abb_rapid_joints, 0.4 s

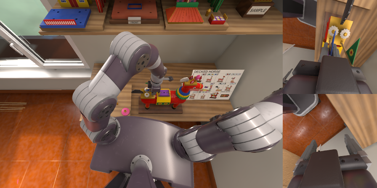R joints 57 25 42 109 11 3 -137, 218 -425 211, 2 -1 -100, 93 -36 2, 94. L joints -34 20 31 98 -2 31 136, 362 -13 312, -1 2 -100, 98 19 0, 16. Torso joints 866. Base. Camera 4 8 962, 45 8 -89, 17 -99 0
T_ROB_R: MoveAbsJ [56.7,24.8,42.3,109.3,11.4,2.7,-137.1], vmax, fine, tool0;
T_ROB_R: g_MoveTo 94.0;
T_ROB_L: MoveAbsJ [-34.1,19.7,31.4,98.5,-1.5,31.5,136.4], vmax, fine, tool0;
T_ROB_L: g_MoveTo 15.5;
Set_torso [865.9];
Set_base [0.0,0.0,0.0];

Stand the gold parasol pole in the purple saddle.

T_ROB_L: MoveAbsJ [-34.0,13.3,27.2,100.1,-1.3,40.3,135.9], vmax, fine, tool0;
